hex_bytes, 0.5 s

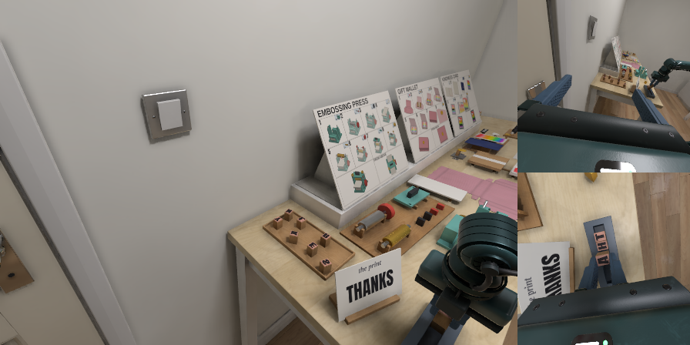R 330 434 262, 19 97 15, 62 0 -78, 21. L -354 212 177, 65 9 75, 76 2 -65, 110. Base. Camera 517, 0 49 87, 100 0 0

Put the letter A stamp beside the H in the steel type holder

7E27F985C800800800E47800800800800800800000800800800
